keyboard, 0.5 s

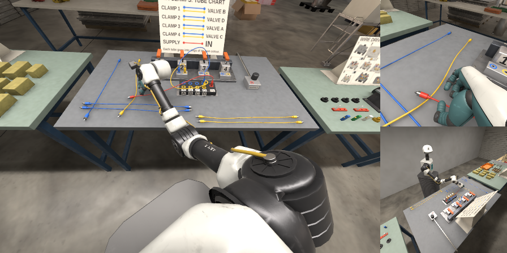R -246 467 553, -47 86 -19, -36 1 93, 13, tips 17 27 106, 17 67 108, 7 43 74, -10 40 66, -21 39 60. Base. Camera 503, 5 82 58, 100 -6 0

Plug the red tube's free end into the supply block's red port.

> a29 f12 s11 e5
